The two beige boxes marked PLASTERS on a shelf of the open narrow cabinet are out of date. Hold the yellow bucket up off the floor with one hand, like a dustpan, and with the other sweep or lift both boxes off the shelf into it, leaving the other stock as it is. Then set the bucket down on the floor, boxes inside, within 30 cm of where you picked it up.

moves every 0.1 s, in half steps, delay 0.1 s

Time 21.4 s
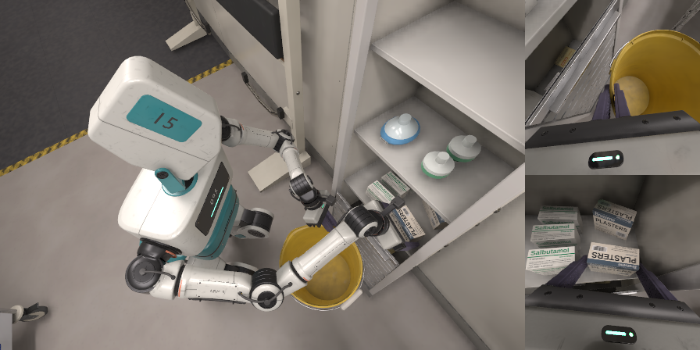C558 R578718324563575519530500404113e473691276 L531750330544583465455486412009e485722422

R500500500500500500483
hold
hold
hold
hold
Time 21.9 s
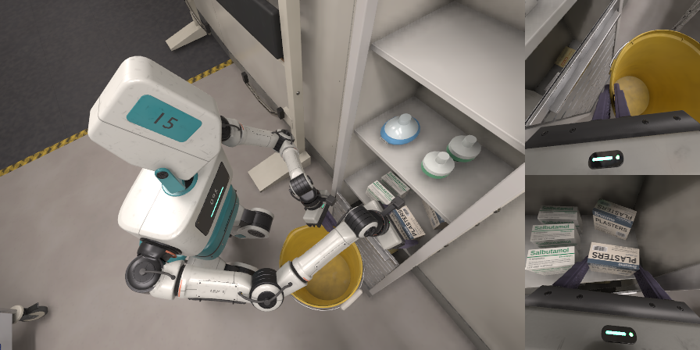C558 R578718324563576519529500404099e473691276 L531750330544583465455486412009e485722422

hold
hold
hold
R498496499
R496490499
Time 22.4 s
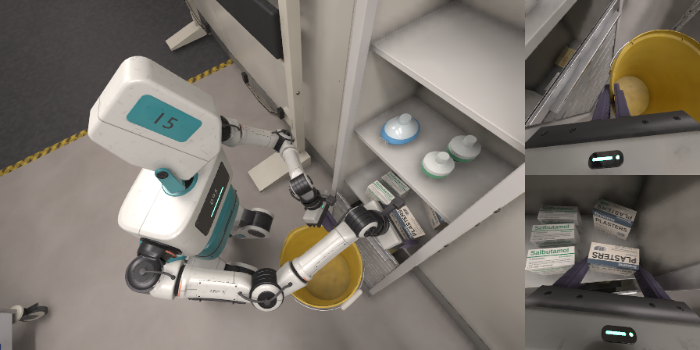C558 R578718324563576519530500404098e473691276 L531750330544583465455486412009e485722422

R495484496
R489482495
R488486497
R494494498
hold
